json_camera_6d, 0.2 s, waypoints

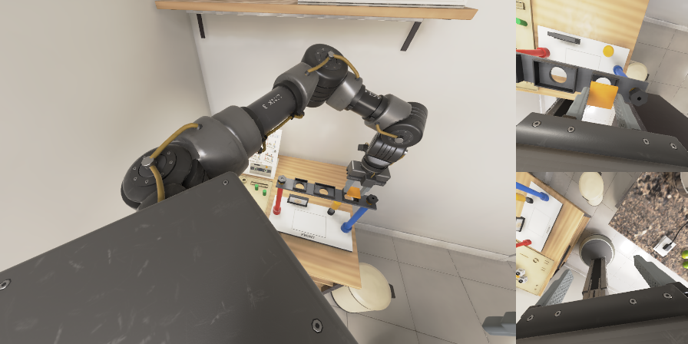R 340 236 188, 0 66 75, 53 63 -56, 110. L 352 67 628, 0 66 75, 96 21 -18, 45. Base. Head 58 49. Camera 833, 0 -66 -75
{"right": {"position": [0.340, 0.236, 0.188], "rotation": [0.846, -0.400, 0.353, 0.534, 0.635, -0.559], "gripper": 0.110}, "left": {"position": [0.352, 0.067, 0.628], "rotation": [0.280, -0.721, 0.634, 0.960, 0.212, -0.183], "gripper": 0.045}, "base": [0.000, 0.000, 0.000], "head": [1.008, 0.848]}

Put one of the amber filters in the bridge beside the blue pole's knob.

{"right": {"position": [0.340, 0.236, 0.188], "rotation": [0.846, -0.400, 0.353, 0.534, 0.635, -0.559], "gripper": 0.110}, "left": {"position": [0.352, 0.072, 0.635], "rotation": [0.280, -0.723, 0.632, 0.960, 0.209, -0.186], "gripper": 0.035}, "base": [0.000, 0.000, 0.000], "head": [1.006, 0.849]}
